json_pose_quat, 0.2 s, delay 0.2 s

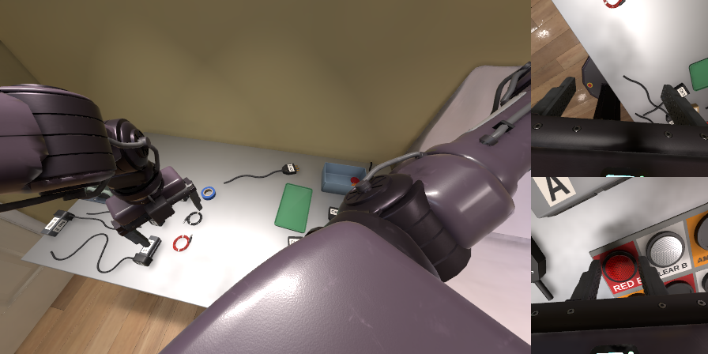R 37 -539 812, 1 -3 -100, -96 -29 0, 47. L 374 -38 1121, 0 0 -100, 0 -100 0, 110. Base. Camera 108 -57 1494, 45 -44 -78, -69 -72 0
{"right": {"position": [0.037, -0.539, 0.812], "rotation": [0.007, 0.803, -0.596, 0.013], "gripper": 0.047}, "left": {"position": [0.374, -0.038, 1.121], "rotation": [0.001, -1.000, 0.000, 0.001], "gripper": 0.110}, "base": [0.000, 0.000, 0.000]}

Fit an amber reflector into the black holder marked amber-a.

{"right": {"position": [0.074, -0.558, 0.870], "rotation": [0.007, 0.793, -0.609, 0.013]}, "left": {"position": [0.374, -0.037, 1.121], "rotation": [0.001, -1.000, 0.000, 0.000]}, "base": [0.000, 0.000, 0.001]}
